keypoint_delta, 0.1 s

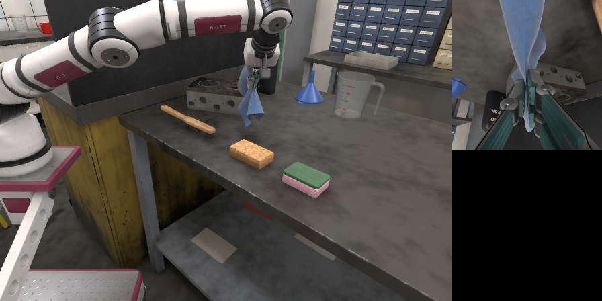R 83 248 834, -9 80 60, -99 -4 -10, 2. Camera 1281, 1 50 86, 100 -1 0

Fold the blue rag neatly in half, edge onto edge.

R495501490506491511497489512
